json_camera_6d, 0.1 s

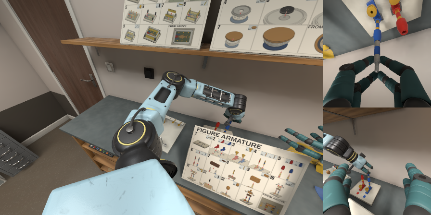R 512 96 389, -10 -55 83, 100 -6 8, 112, tips 19 -66 131, 19 66 131, -19 66 131, -19 -66 131. L 438 58 656, 48 34 81, -67 -46 58, 6, tips 19 11 130, 19 -11 131, -19 -4 130, -19 6 130. Base. Head 72 38. Camera 655, 0 -78 -62
{"right": {"position": [0.512, 0.096, 0.389], "rotation": [-0.006, -0.831, -0.556, 0.995, -0.059, 0.077], "gripper": 0.112, "thumb": [0.019, -0.066, 0.131], "index": [0.019, 0.066, 0.131], "middle": [-0.019, 0.066, 0.131], "ring": [-0.019, -0.066, 0.131]}, "left": {"position": [0.438, 0.058, 0.656], "rotation": [-0.567, 0.823, -0.010, -0.672, -0.455, 0.584], "gripper": 0.006, "thumb": [0.019, 0.011, 0.130], "index": [0.019, -0.011, 0.131], "middle": [-0.019, -0.004, 0.130], "ring": [-0.019, 0.006, 0.130]}, "base": [0.000, 0.000, 0.000], "head": [1.264, 0.668]}

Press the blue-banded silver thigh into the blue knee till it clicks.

{"right": {"position": [0.512, 0.096, 0.389], "rotation": [-0.006, -0.831, -0.556, 0.995, -0.059, 0.077], "gripper": 0.112, "thumb": [0.019, -0.066, 0.131], "index": [0.019, 0.066, 0.131], "middle": [-0.019, 0.066, 0.131], "ring": [-0.019, -0.066, 0.131]}, "left": {"position": [0.438, 0.062, 0.659], "rotation": [-0.567, 0.823, -0.010, -0.672, -0.456, 0.584], "gripper": 0.000, "thumb": [0.019, -0.009, 0.120], "index": [0.019, 0.020, 0.112], "middle": [-0.019, 0.024, 0.110], "ring": [-0.019, -0.022, 0.111]}, "base": [0.000, 0.000, 0.000], "head": [1.264, 0.669]}
